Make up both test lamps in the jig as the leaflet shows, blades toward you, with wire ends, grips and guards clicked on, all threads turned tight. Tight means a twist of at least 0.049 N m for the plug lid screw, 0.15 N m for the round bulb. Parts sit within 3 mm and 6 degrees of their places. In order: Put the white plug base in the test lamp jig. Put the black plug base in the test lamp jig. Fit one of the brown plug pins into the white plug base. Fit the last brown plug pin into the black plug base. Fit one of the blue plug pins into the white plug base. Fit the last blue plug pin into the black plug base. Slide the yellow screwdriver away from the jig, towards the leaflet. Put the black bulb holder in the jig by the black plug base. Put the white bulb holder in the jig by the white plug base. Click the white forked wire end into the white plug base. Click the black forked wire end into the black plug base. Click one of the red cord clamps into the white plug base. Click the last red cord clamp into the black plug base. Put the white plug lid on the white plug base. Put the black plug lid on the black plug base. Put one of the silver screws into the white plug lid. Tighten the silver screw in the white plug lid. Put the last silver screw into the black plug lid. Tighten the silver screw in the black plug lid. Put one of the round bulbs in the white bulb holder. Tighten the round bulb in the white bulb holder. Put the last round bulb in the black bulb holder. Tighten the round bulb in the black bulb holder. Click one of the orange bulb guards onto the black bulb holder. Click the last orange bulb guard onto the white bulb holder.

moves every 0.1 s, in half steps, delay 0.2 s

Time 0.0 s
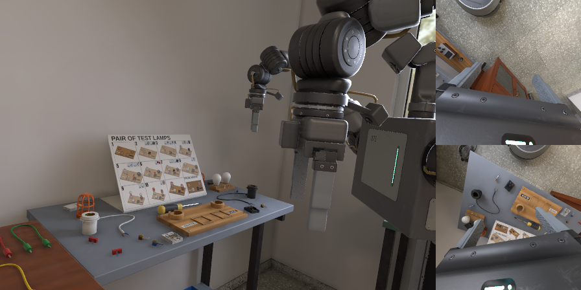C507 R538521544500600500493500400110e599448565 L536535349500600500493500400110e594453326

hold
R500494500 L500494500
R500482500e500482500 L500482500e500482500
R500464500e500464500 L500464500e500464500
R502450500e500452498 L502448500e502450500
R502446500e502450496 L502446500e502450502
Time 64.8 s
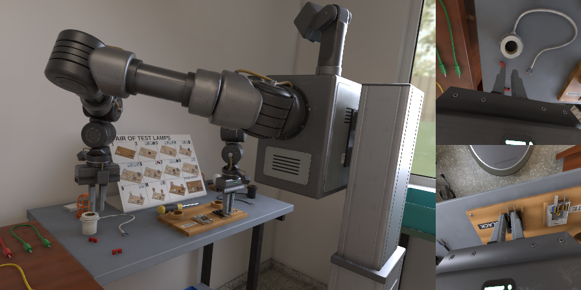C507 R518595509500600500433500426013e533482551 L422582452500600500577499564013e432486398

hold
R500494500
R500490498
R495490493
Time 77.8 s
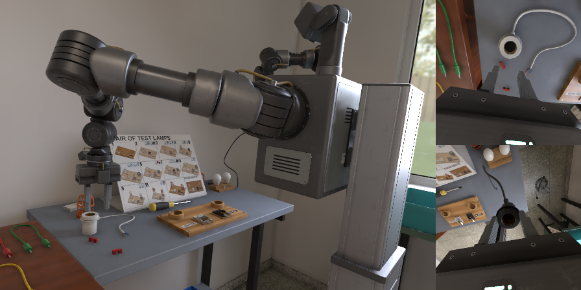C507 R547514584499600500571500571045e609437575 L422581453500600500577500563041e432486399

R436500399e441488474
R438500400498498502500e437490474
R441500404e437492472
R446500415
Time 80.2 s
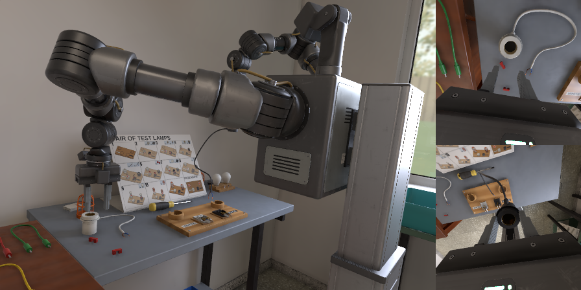C507 R517511537500600501568500573045e578430557 L422582453500600500577500563041e432486399

R500520500
R500518500
R502518500
R502522500
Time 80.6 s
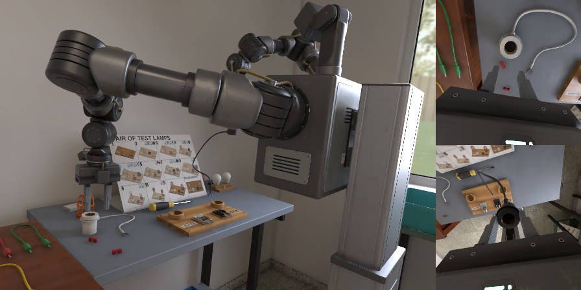C507 R517514537500600501568500573045e576432558 L422582453500600500577500563041e432486399

R498530502e491512507
R489552511e478524513
R479576520e465540520
R470598527e452558526
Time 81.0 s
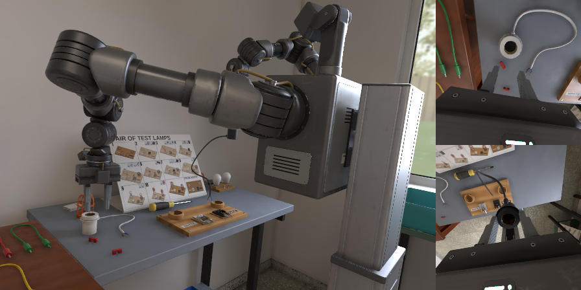C507 R517520538500600501568500573045e574435561 L422582453500600500577500563041e432486399

R469608526e448566526
R476614515e449570524
R486618498e449574520
R494618487e450576516
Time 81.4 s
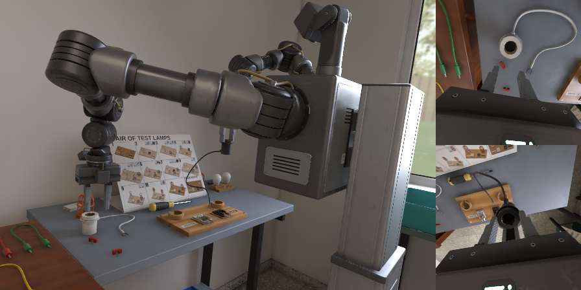C507 R512537542501600500568499573045e566444564 L422582453500600500577500563041e432486399

R495614479e450576510
R495606473e451572502
R496592469e456564497
R499574472e465554494
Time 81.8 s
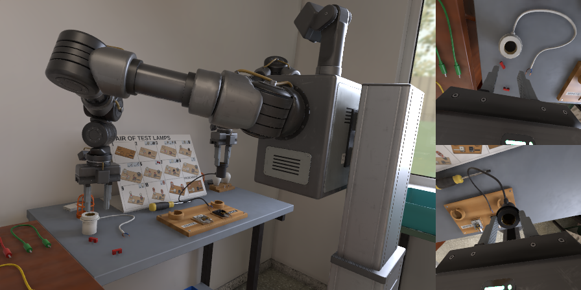C507 R510561540500600501568499573045e556460567 L422581453500600500577500563041e432486399

R499556480e474542495
R499538488
R500524496
R500514500
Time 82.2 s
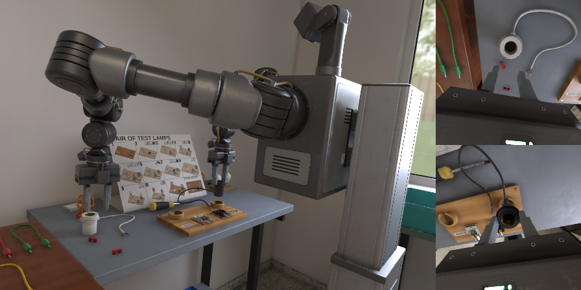C507 R509577535500600501568499573045e548471566 L422582453500600500577500563041e432487399

R500508500
hold
hold
hold
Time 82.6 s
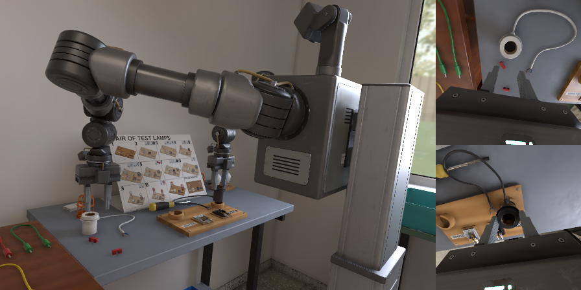C507 R509581535500600501568500573045e547474566 L422582453500600500577500563041e432486399

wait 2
R500502500
R500506500
R502512500498498500500
R502512500
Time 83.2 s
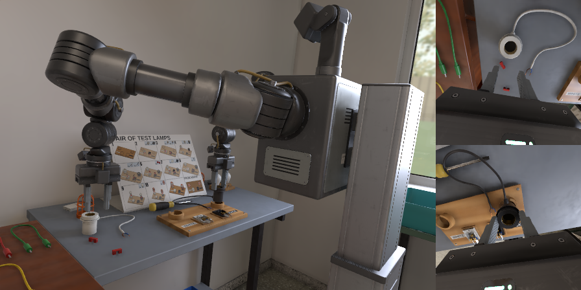C507 R509581535500600501568500573045e546474566 L422582453500600500577500563041e432486399

R500512502
R500512500
R500512500
R500512500
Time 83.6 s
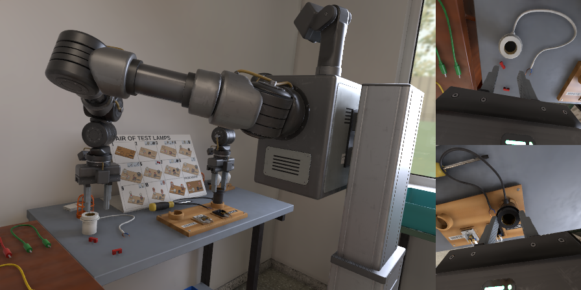C507 R509583535500600500568500574045e546476567 L422582453500600500577500563041e432486399

R500512500
R500512500
R500508500
R500504500
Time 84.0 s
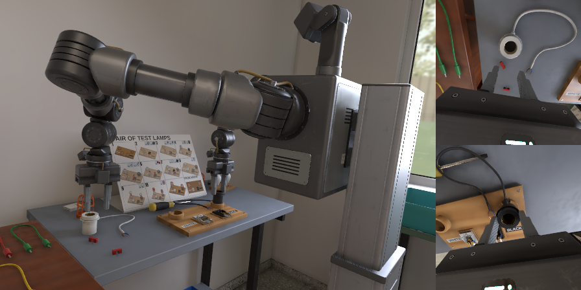C507 R509586535500600500568500574045e546478567 L422582453500600500577500563041e432486399

hold
hold
R502502500500500500515
hold
hold
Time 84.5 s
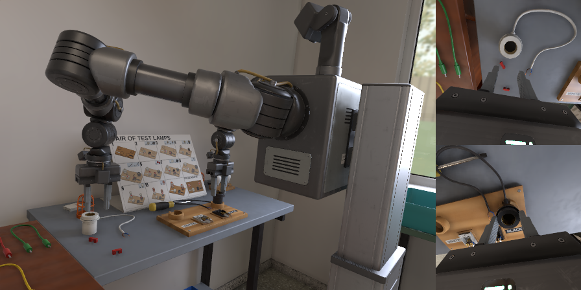C507 R509587535500600500568500574045e545479567 L422582453500600500577500563041e432486399

R500500500
hold
hold
R500476502 L482498516500500500521
R501456510 L464500532
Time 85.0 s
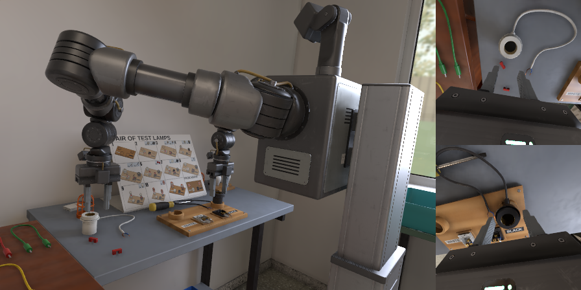C507 R509587535500600500568500574060e545479567 L422582453500600500577500563041e432486399

R507450541 L459506539
R517466573e548466532 L470514533
R529484592 L481516520
R541498594 L493516509
